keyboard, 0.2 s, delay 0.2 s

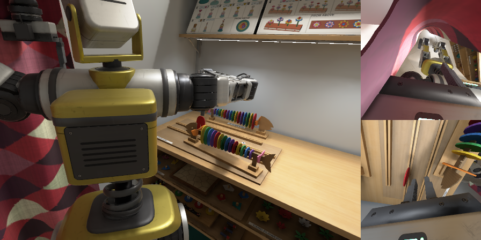R 137 364 1000, -1 100 -1, -20 -1 -98, 20. L -394 86 555, 0 100 0, 98 0 22, 110. Base. Camera 520, 1 38 92, 100 -3 0

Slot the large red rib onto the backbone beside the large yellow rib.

R> f9 w14 e8
